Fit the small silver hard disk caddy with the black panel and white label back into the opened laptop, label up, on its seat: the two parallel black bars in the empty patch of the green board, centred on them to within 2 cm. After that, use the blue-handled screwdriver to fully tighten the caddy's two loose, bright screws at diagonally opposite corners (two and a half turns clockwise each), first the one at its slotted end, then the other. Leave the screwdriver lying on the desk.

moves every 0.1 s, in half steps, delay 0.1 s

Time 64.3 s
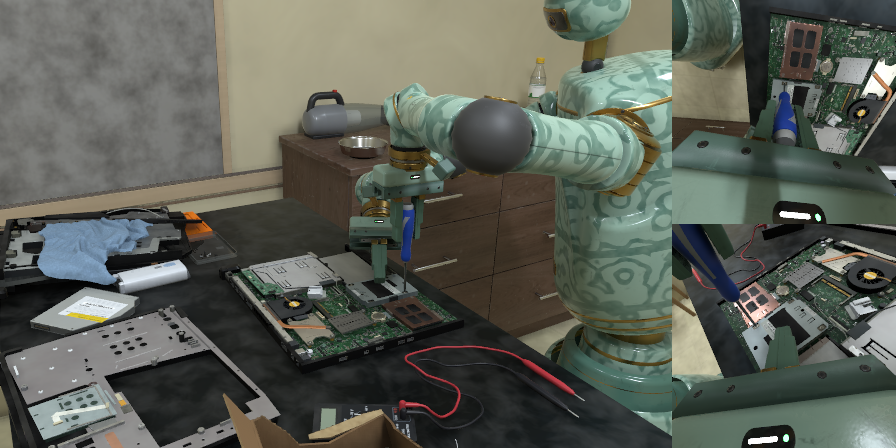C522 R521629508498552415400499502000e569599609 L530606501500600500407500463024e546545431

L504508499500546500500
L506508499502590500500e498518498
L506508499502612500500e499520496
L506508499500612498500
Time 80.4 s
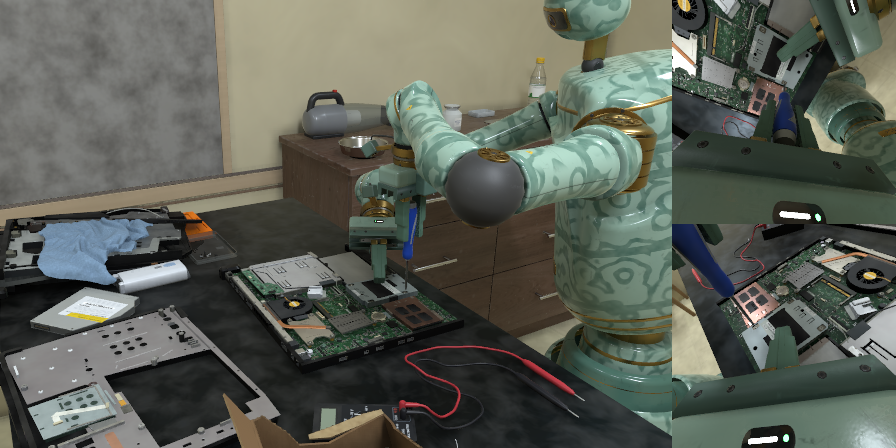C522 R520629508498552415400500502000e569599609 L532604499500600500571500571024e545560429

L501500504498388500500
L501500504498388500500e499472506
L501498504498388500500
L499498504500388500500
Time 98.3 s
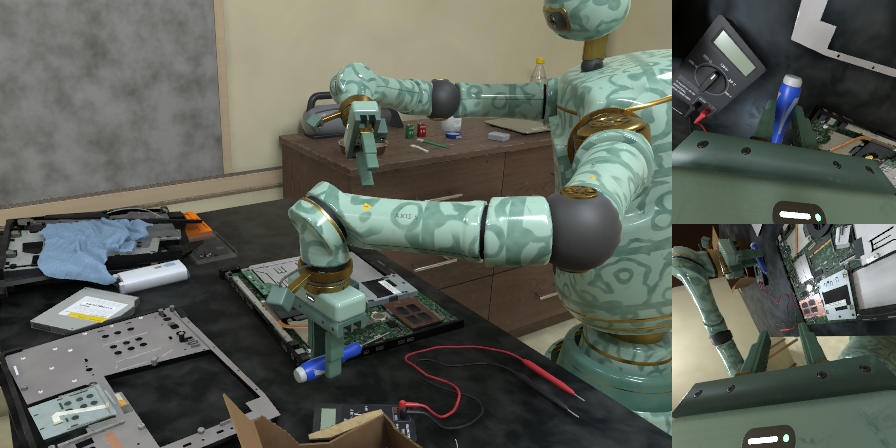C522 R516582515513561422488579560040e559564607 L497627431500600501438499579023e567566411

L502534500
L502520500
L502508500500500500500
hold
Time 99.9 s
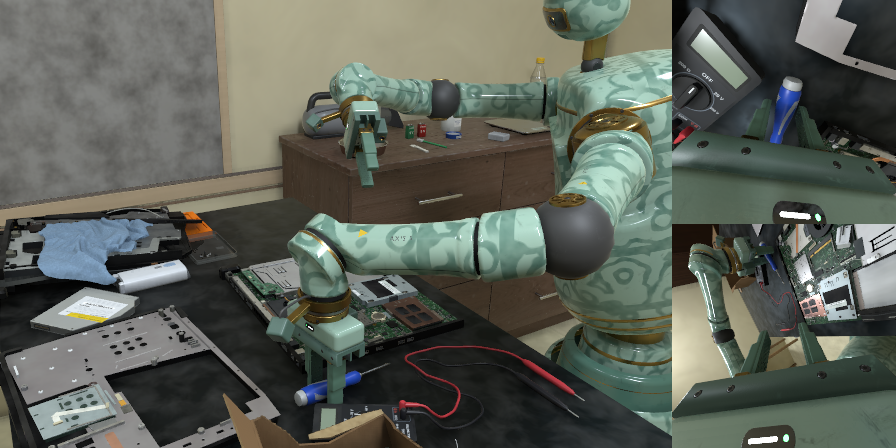C522 R515582515513561422488579560040e559564607 L497636430500600500438500579035e566568412

L502474500
L500454500
L500436500
L502428500
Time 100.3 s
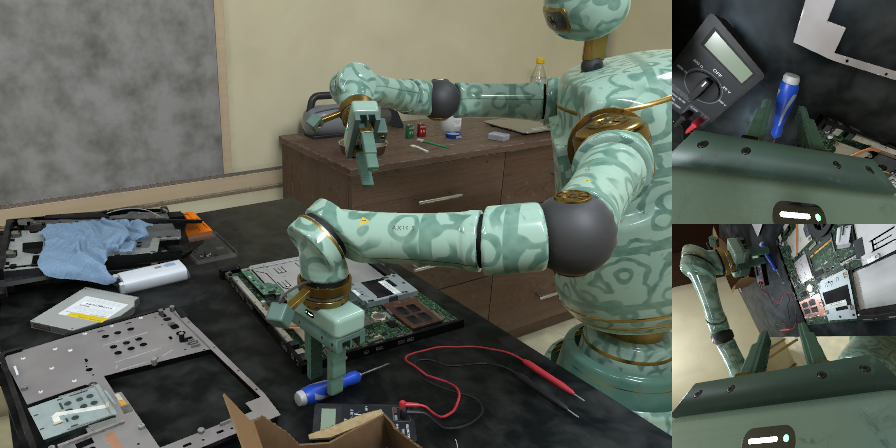C522 R515582515513561422488579560040e559564607 L497629430500600500438500579035e566567411

L502428500
L502440500
L500454500
L500472500
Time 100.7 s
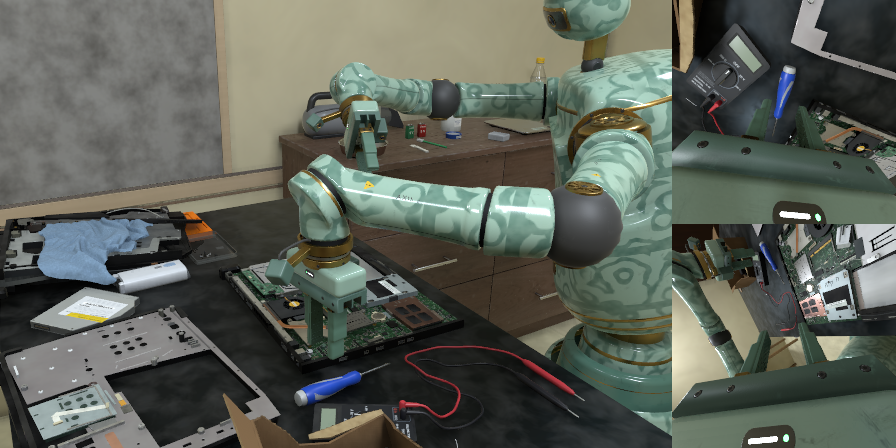C522 R516582515513561422488579560040e559564607 L497616430500600500438500579035e567564411

L500486500
hold
hold
L502500500
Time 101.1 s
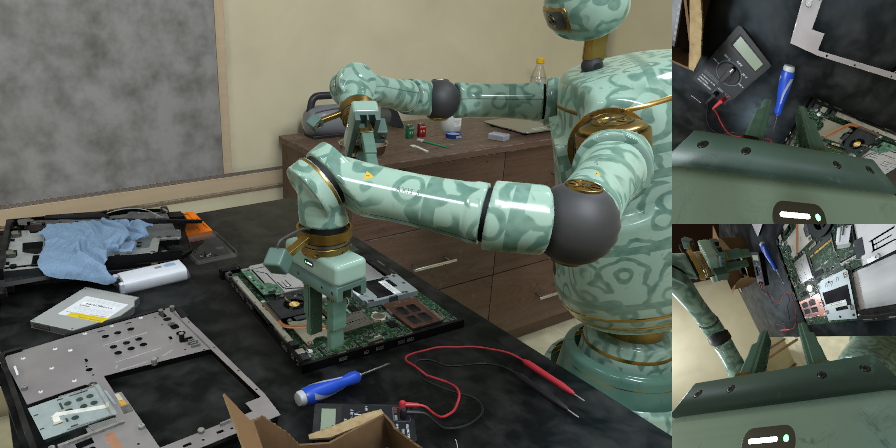C522 R515582515513561422488579560040e559564607 L497613430500600500438500579035e567564411

hold
hold
hold
hold
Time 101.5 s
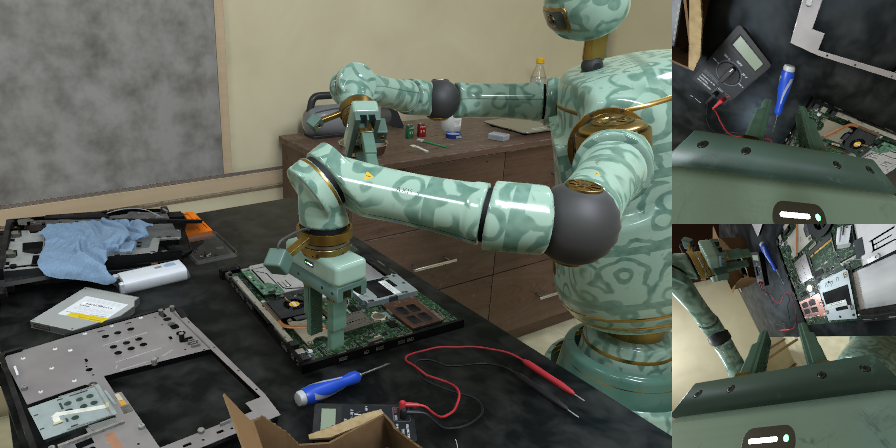C522 R515582515513561422488579560040e559564607 L497613430500600500438500579035e567564411

hold
hold
hold
hold
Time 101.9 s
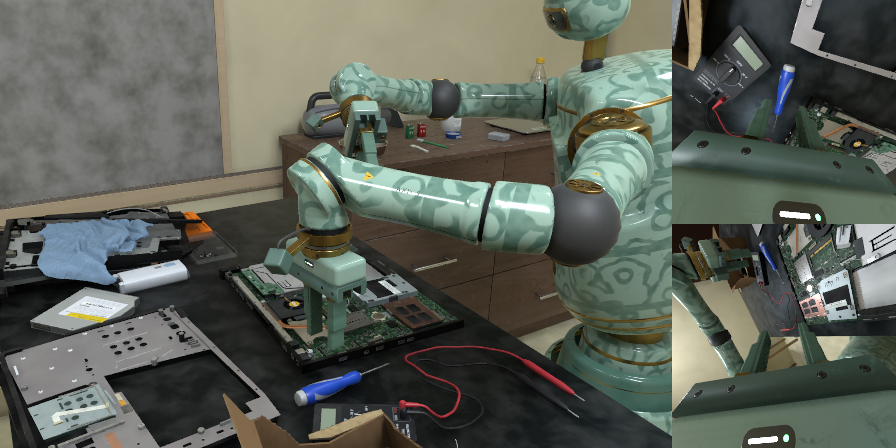C522 R515582515513561422488579560040e559564607 L497613430500600500438500579035e567564411

done
